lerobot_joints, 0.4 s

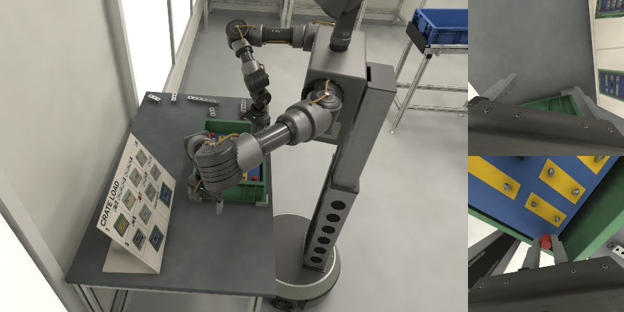R joints 88 -1 -119 128 -67 -19 -21, 301 -66 102, 0 0 -100, 84 -54 0, 23. L joints 95 59 -124 121 -63 -13 -139, 390 390 112, 0 0 -100, 96 -30 0, 110. Torso joints 872. Base. Camera 130 1138 1096, 16 -71 -68, -96 -26 5
{"right_j1.pos": 88.1, "right_j2.pos": -1.4, "right_j3.pos": -119.4, "right_j4.pos": 128.1, "right_j5.pos": -67.4, "right_j6.pos": -19.4, "right_j7.pos": -21.1, "right_grip.pos": 21, "left_j1.pos": 94.7, "left_j2.pos": 58.6, "left_j3.pos": -124.0, "left_j4.pos": 120.7, "left_j5.pos": -62.5, "left_j6.pos": -12.6, "left_j7.pos": -138.9, "left_grip.pos": 100, "t1.pos": 871.6, "forward.pos": 0.0, "left.pos": 0.0, "turn_left.pos": 0.0}

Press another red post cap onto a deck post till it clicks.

{"right_j1.pos": 86.8, "right_j2.pos": -1.2, "right_j3.pos": -120.0, "right_j4.pos": 126.5, "right_j5.pos": -67.1, "right_j6.pos": -19.7, "right_j7.pos": -22.3, "right_grip.pos": 0, "left_j1.pos": 94.7, "left_j2.pos": 58.6, "left_j3.pos": -124.0, "left_j4.pos": 120.7, "left_j5.pos": -62.5, "left_j6.pos": -12.6, "left_j7.pos": -138.9, "left_grip.pos": 100, "t1.pos": 871.6, "forward.pos": 0.0, "left.pos": 0.0, "turn_left.pos": 0.0}
